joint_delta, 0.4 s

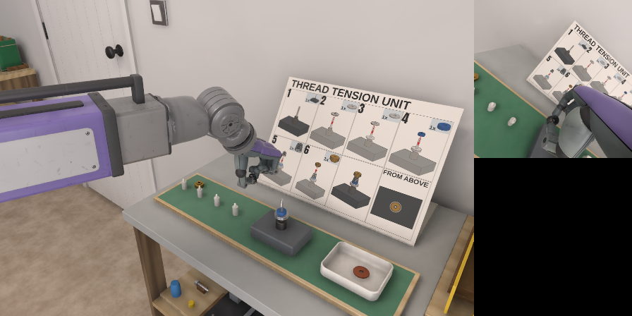R joints 10 87 54 14 -52 -23, 684 -63 123, 0 1 -100, 99 13 0, 0, tips 18 33 105, 19 60 105, 7 33 72, -8 29 67, -17 31 59. Torso joints 651. Base. Camera 239 -523 531, 58 66 -48, 74 -67 -3

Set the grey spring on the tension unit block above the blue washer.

R568499526542483419500t500503498i501495498m500500501r500500498l501500501 B500500500
